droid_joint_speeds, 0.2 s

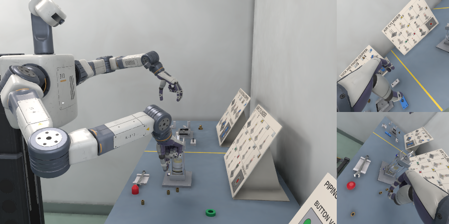R joints 53 46 -57 101 84 -65 -31, 528 -141 114, 1 0 -100, 29 96 1, 0, tips 15 38 124, 16 58 126, 7 45 63, -10 43 56, -22 42 51. L joints 121 84 -113 117 81 -62 27, 499 370 273, 0 0 -100, -98 17 0, 72, tips 15 -4 124, 23 -90 126, 6 -90 125, -10 -40 66, -21 -39 59. Torso joints 710. Base. Camera 629 -1146 517, -9 98 -20, 100 9 -1

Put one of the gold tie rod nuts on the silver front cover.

[0.42, -0.56, -0.03, -0.51, 0.30, -0.49, -0.51, 1.00, 0.000, 0.000, 0.000, 0.000, 0.000, 0.000, 0.000, 0.000, 0.000, 0.000, 0.000, 0.000, 0.000, 0.000, 0.000, 0.00, 0.00, 0.00, 0.00, 0.00, 0.00, 0.00, 0.25, 0.000, 0.000, 0.000, 0.000, 0.000, 0.000, 0.000, 0.000, 0.000, 0.000, 0.000, 0.000, 0.000, 0.000, 0.000, 0.000, 0.000, 0.000, 0.00]
